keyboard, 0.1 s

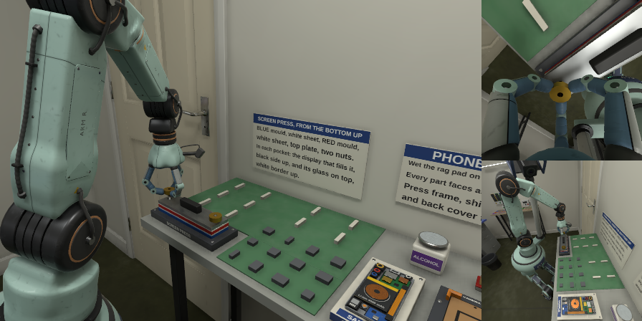R -198 371 778, 0 100 0, -32 0 -95, 26, tips 0 -23 132, 18 9 132, -18 9 132. Base. Camera 422, 0 33 94, 100 0 0

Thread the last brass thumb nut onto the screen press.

> a1 w1 x15 thumb 0 -1 1 index 1 1 1 middle -2 1 1
